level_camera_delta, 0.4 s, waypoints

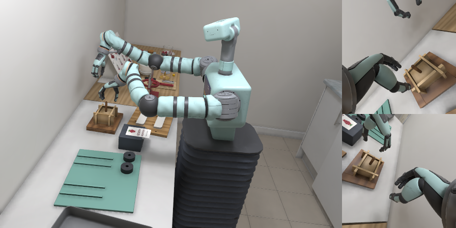R -313 624 1469, 2 99 13, -48 13 -87, 24, tips 13 21 105, 18 58 105, 4 57 105. L -227 679 1310, -2 100 0, 100 2 -9, 49, tips 13 -10 104, 18 -71 105, 3 -72 105. Base. Camera 1710, 6 48 87, 99 -13 0

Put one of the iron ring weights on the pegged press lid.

R500500499500500500501t500500500i500500500m500500500 L570525372499551498519t500510500i500491500m500492500 B500500500
